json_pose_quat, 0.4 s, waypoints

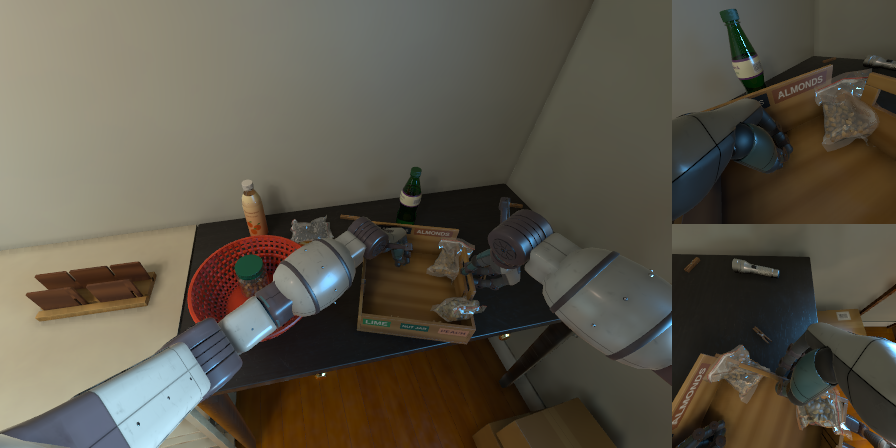R 696 -228 873, 29 51 -81, 6 -85 -52, 5, tips 22 46 152, 32 71 154, 6 73 154. L 780 -60 774, -2 -36 -93, -99 10 -2, 0, tips 22 -62 150, 32 -70 155, 7 -50 146. Base. Head 12 44. Camera 138 17 1528, 70 15 -69, 21 -98 0
{"right": {"position": [0.696, -0.228, 0.873], "rotation": [0.270, -0.951, 0.013, -0.150], "gripper": 0.005, "thumb": [0.022, 0.046, 0.152], "index": [0.032, 0.071, 0.154], "middle": [0.006, 0.073, 0.154]}, "left": {"position": [0.780, -0.060, 0.774], "rotation": [0.130, 0.657, -0.731, 0.131], "gripper": 0.000, "thumb": [0.022, -0.062, 0.150], "index": [0.032, -0.070, 0.155], "middle": [0.007, -0.050, 0.146]}, "base": [0.000, 0.000, 0.000], "head": [0.211, 0.768]}

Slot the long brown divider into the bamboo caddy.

{"right": {"position": [0.710, -0.230, 0.873], "rotation": [0.277, -0.950, -0.012, -0.142], "gripper": 0.000, "thumb": [0.025, 0.078, 0.138], "index": [0.029, 0.051, 0.145], "middle": [0.006, 0.061, 0.148]}, "left": {"position": [0.785, -0.056, 0.766], "rotation": [0.139, 0.674, -0.714, 0.127], "thumb": [0.026, -0.086, 0.136], "index": [0.029, -0.044, 0.143], "middle": [0.007, -0.053, 0.149]}, "head": [0.208, 0.768]}
